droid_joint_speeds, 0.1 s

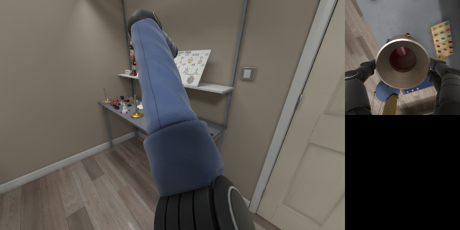R joints 143 35 100 62 70 57 -52, 464 -1032 1017, 1 0 -100, -78 -62 -1, 121, tips 0 -74 177, 15 70 178, -15 70 179. Torso joints 433. Base. Head -72 22. Camera 82 -97 1285, 28 -88 -39, -95 -31 0

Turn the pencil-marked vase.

[-0.02, 0.01, 0.00, 0.01, 0.00, -0.02, -0.01, 0.30, 0.000, 0.000, 0.000, 0.000, 0.000, 0.000, 0.000, 0.000, 0.000, -0.001, 0.000, 0.000, 0.00, 0.00, 0.00]
